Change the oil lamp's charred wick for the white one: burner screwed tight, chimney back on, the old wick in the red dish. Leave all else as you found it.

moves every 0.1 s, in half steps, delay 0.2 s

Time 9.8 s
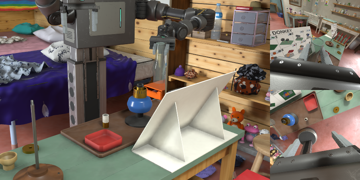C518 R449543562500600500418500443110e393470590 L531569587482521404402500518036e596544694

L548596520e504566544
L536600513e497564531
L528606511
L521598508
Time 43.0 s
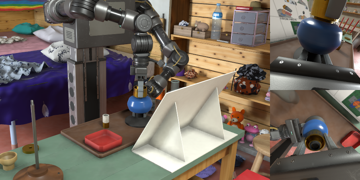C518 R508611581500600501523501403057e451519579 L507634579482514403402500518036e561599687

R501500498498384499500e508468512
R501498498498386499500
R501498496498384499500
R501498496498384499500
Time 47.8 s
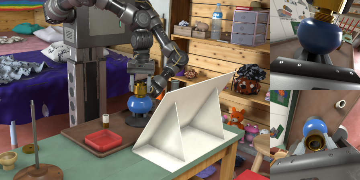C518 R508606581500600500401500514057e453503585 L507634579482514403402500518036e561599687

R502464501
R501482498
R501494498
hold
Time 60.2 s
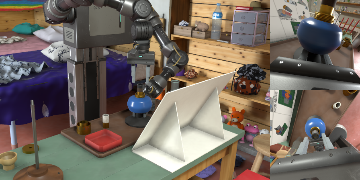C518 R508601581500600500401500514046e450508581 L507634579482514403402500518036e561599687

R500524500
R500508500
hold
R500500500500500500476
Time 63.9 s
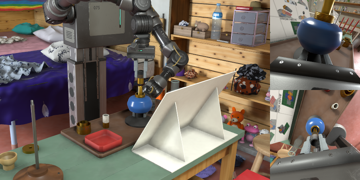C518 R508592581500600500401500514026e449501583 L507634579482514403402500518036e561599687

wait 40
R487504478502506501500
R472508455502516501500
R455512432500524500500
R446514417500530500500
R442514410500532500500
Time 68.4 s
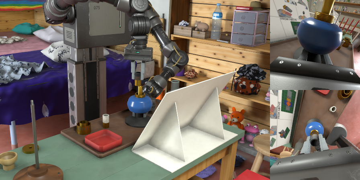C518 R502593572500600500403500525026e444502580 L507634579482514403402500518036e561599687

R442514410500532500500
R442516410497532501500
R442522410497532501500
R445536415500526500500
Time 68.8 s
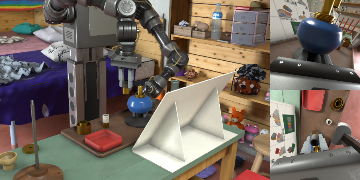C518 R488597551500600500413500549026e435506574 L507634579482514403402500518036e561599687

R449552421500520500500
R457568432498512499500
R464580442498506499500
R469588452
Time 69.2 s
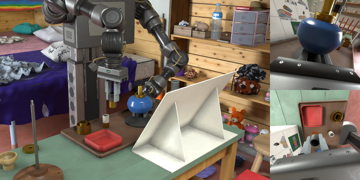C518 R479607536500600500420500560026e431515571 L507634579482514403402500518036e561599687

R477586464
R487570478
R495550492
R501524498
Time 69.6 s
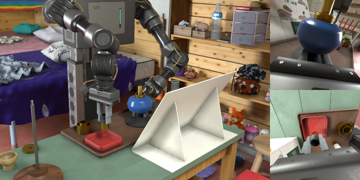C518 R473624528500600500421500561026e433529569 L507634579482514403402500518036e561599687

R502508501
hold
hold
hold
hold
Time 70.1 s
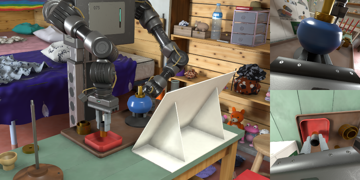C518 R473627528500600500420500561026e433531569 L507634579482514403402500518036e561599687

hold
R501500503
hold
hold
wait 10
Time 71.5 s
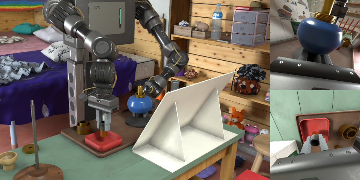C518 R473627528500600500420500561026e433531569 L507634579482514403402500518036e561599687

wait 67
R502512501
R502526501
R500530500
R501526498
R501522498
R500518500500500500520
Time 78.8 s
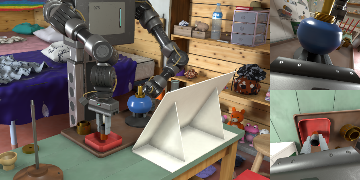C518 R473632528500600500420500561026e434535570 L507634579482514403402500518036e561599687

R500510500
hold
hold
R500500500
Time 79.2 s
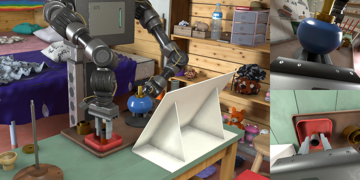C518 R473635528500600500420500561046e435537570 L507634579482514403402500518036e561599687

hold
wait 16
R500476500
R500450500500500500504
R500438504500498500500
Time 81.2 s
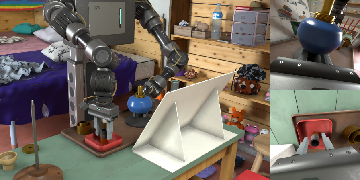C518 R473634528500600500420500561046e434535570 L507634579482514403402500518036e561599687

R502442518500496500500
R501464541500488500500
R499486566502480501500
R496502588501474503500
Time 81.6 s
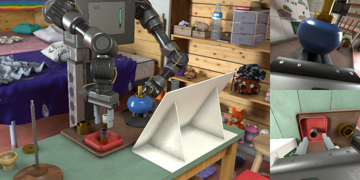C518 R473622534500600500417501555050e429525568 L507634579482514403402500518036e561599687

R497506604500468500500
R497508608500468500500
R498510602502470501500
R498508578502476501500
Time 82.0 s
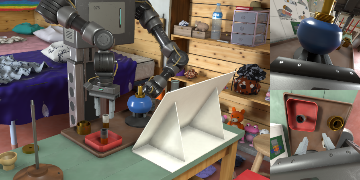C518 R472623553500600499408500538050e422521567 L507634579482514403402500518036e561599687

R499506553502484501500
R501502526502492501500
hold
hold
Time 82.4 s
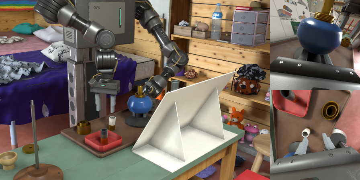C518 R472624566500600500404500526050e422520567 L507634579482514403402500518036e561599687

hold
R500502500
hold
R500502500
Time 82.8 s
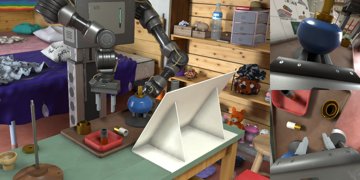C518 R472624566500600500403500526050e422520567 L507634579482514403402500518036e561599687

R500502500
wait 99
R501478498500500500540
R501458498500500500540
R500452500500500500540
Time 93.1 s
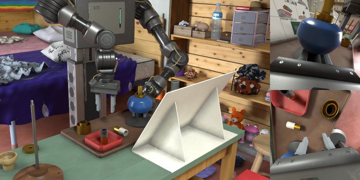C518 R472623566500600500403500526050e421519567 L507634579482514403402500518036e561599687

R500460500500500500540
R500478500500500500540
hold
hold
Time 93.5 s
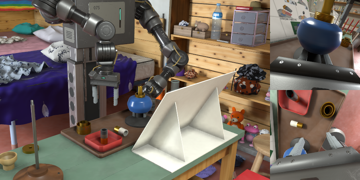C518 R472615566500600500403500526097e419514568 L507634579482514403402500518036e561599687

hold
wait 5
R503498499
hold
hold
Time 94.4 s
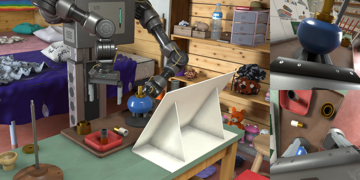C518 R472615566500600500403500526109e419514568 L507634579482514403402500518036e561599687

hold
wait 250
R503502497500508500460
R507506494499520502460
R511510489499532502460
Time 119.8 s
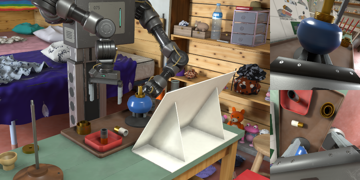C518 R472615565500600500404500528109e419514568 L507634579482514403402500518036e561599687

R514512486499544502460
R520514482499558504462
R523518479500568506500
R526520478498576506500
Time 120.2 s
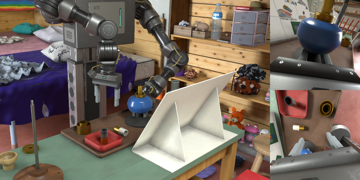C518 R474617563498600500414499552068e423518568 L507634579482514403402500518036e561599687

R524520477498578506500
R524520477498576506500
R526520478498576506500
R526520478498576506500
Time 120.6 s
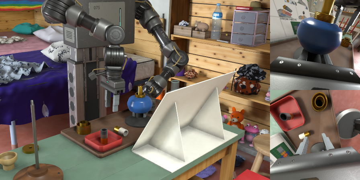C518 R480621558494600501455496589047e432525569 L507634579482514403402500518036e561599687

R524520477498578506500
R524520477499576504500
R525520480497572503500
R522518481498566506500
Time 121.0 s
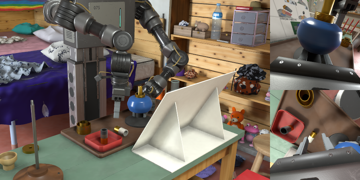C518 R485625554491600505512496599047e440532572 L507634579482514403402500518036e561599687

R520516482498558506500e545518523
R516512487499548504500e536508518
R513510488497538501500
R511508489499526502500
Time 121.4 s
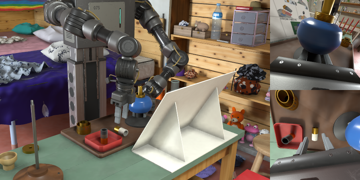C518 R489629550491599507555499583047e449537576 L507634579482514403402500518036e561599687

R507506494499518502500
hold
hold
hold
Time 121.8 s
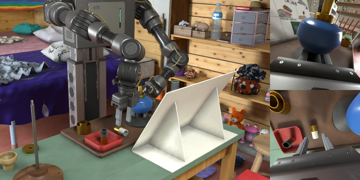C518 R491630548491599509570500571047e452539578 L507634579482514403402500518036e561599687

hold
hold
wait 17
R500516500
R500534500
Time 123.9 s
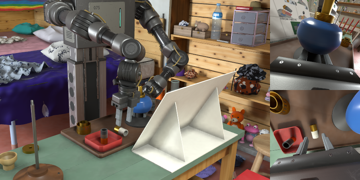C518 R491630548491599508570500572047e452539578 L507634579482514403402500518036e561599687

R498544499
R500544500
R500536500
R500528500
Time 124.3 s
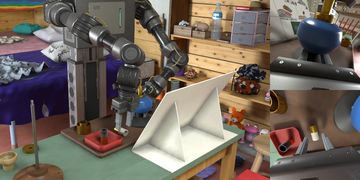C518 R491637548491599509570500572047e454545580 L507634579482514403402500518036e561599687

R500516500
hold
hold
R501500498500500500476
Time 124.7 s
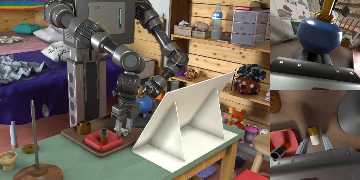C518 R491642548491599508570500572047e455548581 L507634579482514403402500518036e561599687

hold
R502500501
hold
hold
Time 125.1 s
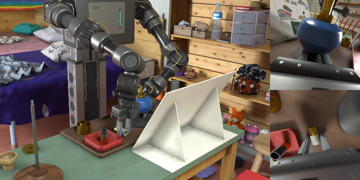C518 R491642548491599508570500572027e455548581 L507634579482514403402500518036e561599687

hold
R500500500500500500495
hold
hold
R501486498
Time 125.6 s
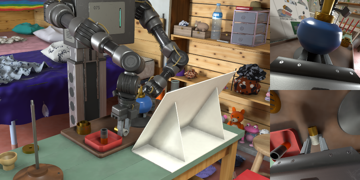C518 R491642548491599508570500572026e455548581 L507634579482514403402500518036e561599687

R501472498
R500456500
R499452502
R500456500
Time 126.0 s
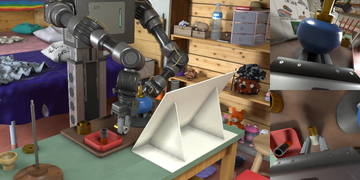C518 R491637548491599508570500572026e453544579 L507634579482514403402500518036e561599687

R500468500
R500484500
hold
hold
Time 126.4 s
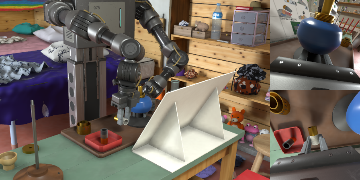C518 R491629548491599508570500572026e451539578 L507634579482514403402500518036e561599687

R500500500
hold
hold
hold
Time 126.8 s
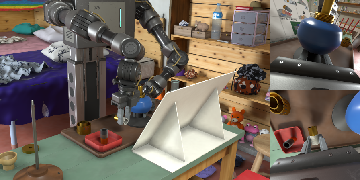C518 R491629548491599508570500572026e452539578 L507634579482514403402500518036e561599687

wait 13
R504492501498496493500
R507484505495492485500
R510468508491488473500
R513458511486486463500
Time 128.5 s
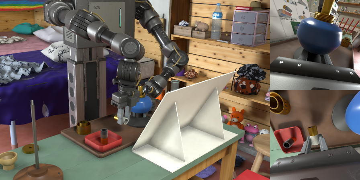C518 R491628548494600507568499573026e446536574 L507634579482514403402500518036e560599687

R520442514484482453500
R521438517482480451500
R523432519481478448500
R522432521481478448500
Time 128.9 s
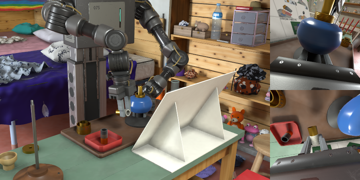C518 R494618551522598497557490581026e419531566 L507634579482514403402500518036e561599687

R522430521480478445500
R519432522482478446500
R519434524481476448500e407524508
R521436529479476447500
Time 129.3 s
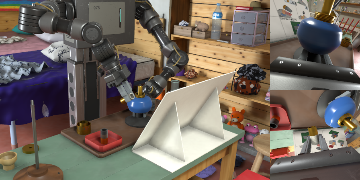C518 R499603555558581490539484591026e396534565 L507634579482514403402500518036e561599687

R524448539480478445500
R526462549482478446500
R528480562481478448500
R530492567482480452500
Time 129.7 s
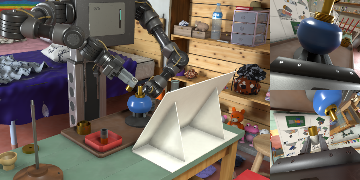C518 R503591563585552492517487598026e381543567 L507634579482514403402500518036e561600687

R526500561485484460500
R521502553489486468500
R515504540491490477500
R512504526495492485500
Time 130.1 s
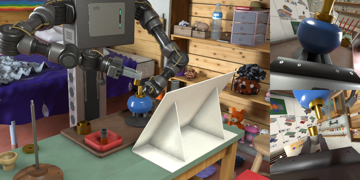C518 R508588576598522500501496600026e380558570 L507634579482514403402500518036e561600687

R508504514497496492500
hold
hold
hold
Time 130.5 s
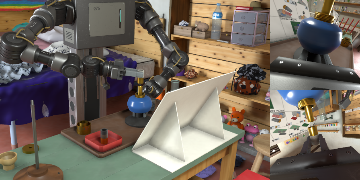C518 R510588581599512503497501600026e381562571 L507634579482514403402500518036e561600687

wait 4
R501502498
R501502496
hold
hold
R501502498
hold
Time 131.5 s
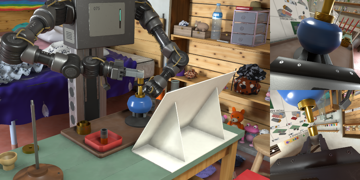C518 R510589581599513503497501600026e381562571 L507634579482514403402500518036e561600687

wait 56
R500510500501500498500
R500522500
R500528500
R501532498502500501500e507510505
R501542498e509514505
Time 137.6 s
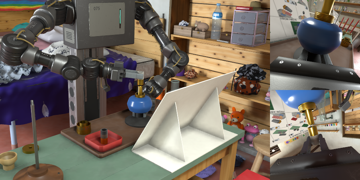C518 R510591581599512503497500600026e381565572 L507634579482514403402500518036e561600687

R501552498
R500550500
R500532500
R500516500
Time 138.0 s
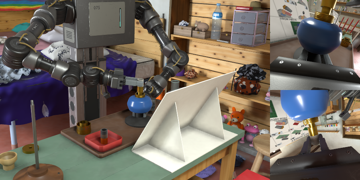C518 R510601581599512503497500600026e383569573 L507634579482514403402500518036e561599687

R500506500
hold
hold
hold
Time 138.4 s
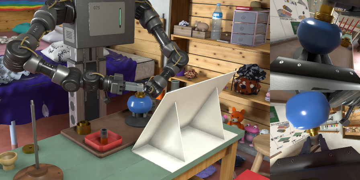C518 R510603581599512503497500600026e384570574 L507634579482514403402500518036e561599687

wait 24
R500502500500500500522
hold
hold
hold
hold
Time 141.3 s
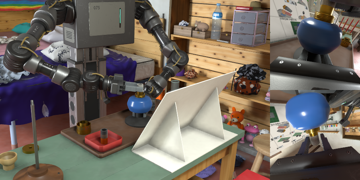C518 R510604581599511503497500600048e383570574 L507634579482514403402500518036e561599687

hold
hold
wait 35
R477496498
R452490497499498502528
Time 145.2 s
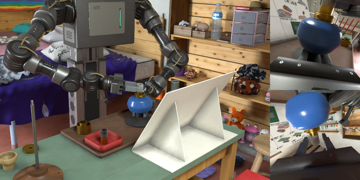C518 R510603581599512503497500600048e383570574 L507634579482514403402500518036e561599687

R438490494499496504500
R442492491495494507500
R452502490490490515500
R463510486484484524500
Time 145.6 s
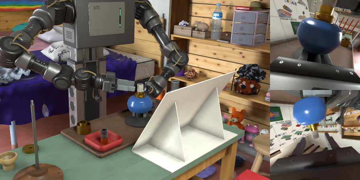C518 R498602580599514505495502600076e373565575 L507634579482514403402500518036e561599687

R463520479479476533500
R456526475474470541500
R449526470472468545500e507422481
R447528469471468547500
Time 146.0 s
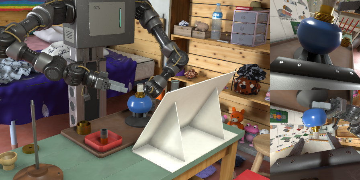C518 R488606576589542518474515595076e369553573 L507634579482514403402500518036e561599687

R447528469470468546500
R446526467469468548500
R444526466471468549500
R445526464471468549500
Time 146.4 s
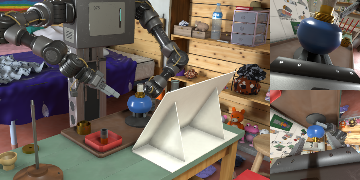C518 R478610570568569523450521584076e373539569 L507634579482514403402500518036e561599687

R443524463469466548500
R444524462470466546500
R442532461470468546500e570452490
R443542459470470544500
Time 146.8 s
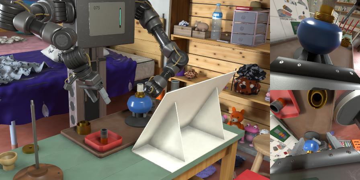C518 R465615563536592518425517564076e385528566 L507634579482514403402500518036e561599687

R448548461475474538500
R454550468482480532500
R466542476485486522500
R479530483490490515500
